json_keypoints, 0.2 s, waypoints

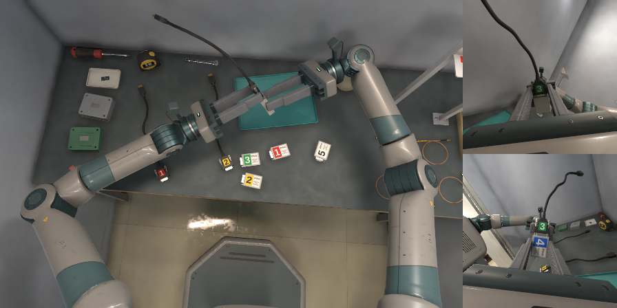R 639 13 1000, -46 88 -11, 76 33 -56, 41. L 642 49 1027, 50 -85 18, -76 -33 56, 39. Camera 286 81 1771, 25 2 -97, 8 -100 0
{"right": {"points": [693.4, -93.2, 1012.9, 615.3, 2.8, 1017.2, 661.7, 22.7, 983.1]}, "left": {"points": [582.8, 150.3, 1004.6, 620.0, 38.9, 1043.0, 665.0, 58.2, 1010.2]}}

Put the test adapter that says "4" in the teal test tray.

{"right": {"points": [693.6, -94.1, 1011.5, 630.6, 8.3, 1004.6, 647.0, 15.3, 992.6]}, "left": {"points": [583.1, 151.6, 1005.8, 635.3, 46.7, 1033.6, 650.5, 53.2, 1022.5]}}
